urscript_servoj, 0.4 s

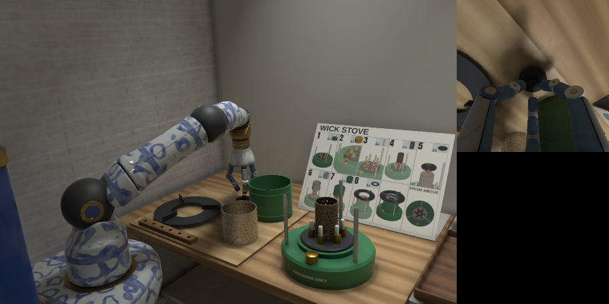R joints -146 -66 -120 63 -54 77 103, 652 -73 63, 0 1 -100, 10 -100 -1, 27, tips 0 -22 147, 19 11 146, -19 11 146. Torso joints 532. Base. Camera -467 -661 559, 84 48 -27, 48 -88 -7
servoj([-2.5513, -1.1439, -2.0950, 1.1046, -0.9362, 1.3429, 1.7993])
rq_move(206)
set_thumb([0.000, -0.022, 0.147])
set_index([0.019, 0.011, 0.146])
set_middle([-0.019, 0.011, 0.146])
set_torso([0.532])
set_base([0.000, 0.000, 0.0000])

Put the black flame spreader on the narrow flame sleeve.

servoj([-2.5580, -1.1691, -2.1143, 1.1231, -0.9620, 1.3044, 1.8102])
rq_move(219)
set_thumb([0.000, -0.017, 0.147])
set_index([0.015, 0.009, 0.146])
set_middle([-0.016, 0.009, 0.146])
